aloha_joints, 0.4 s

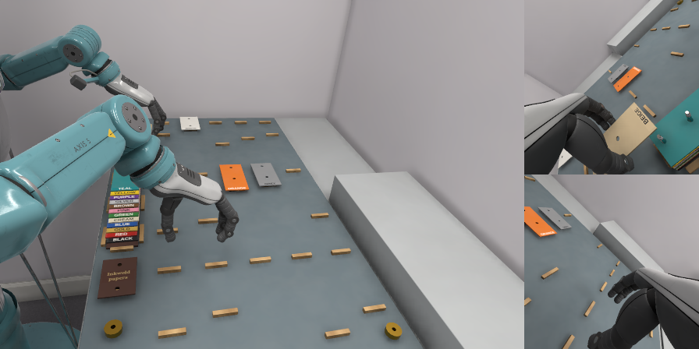R joints 55 43 -79 114 22 -74 75, 461 -162 104, 0 0 -100, 100 0 0, 65, tips 16 7 124, 22 87 126, 4 87 125. L joints -8 20 -12 133 3 -81 23, 363 224 101, 1 0 -100, -100 -1 -1, 54, tips 16 -11 125, 22 -78 125, 4 -83 125. Torso joints 384. Base. Camera 413 -629 512, 26 81 -52, 97 -24 10
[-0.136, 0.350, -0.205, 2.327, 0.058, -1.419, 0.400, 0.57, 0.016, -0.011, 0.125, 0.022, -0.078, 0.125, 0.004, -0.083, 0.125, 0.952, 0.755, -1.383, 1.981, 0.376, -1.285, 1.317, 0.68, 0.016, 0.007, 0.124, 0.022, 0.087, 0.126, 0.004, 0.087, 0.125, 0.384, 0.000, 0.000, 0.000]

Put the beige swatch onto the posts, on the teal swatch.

[-0.097, 0.225, -0.478, 2.352, -0.207, -1.530, 0.506, 0.41, 0.016, -0.016, 0.125, 0.021, -0.074, 0.126, 0.004, -0.083, 0.125, 0.952, 0.755, -1.383, 1.982, 0.376, -1.287, 1.317, 0.68, 0.016, 0.007, 0.124, 0.022, 0.087, 0.125, 0.004, 0.087, 0.125, 0.384, 0.000, 0.000, 0.000]
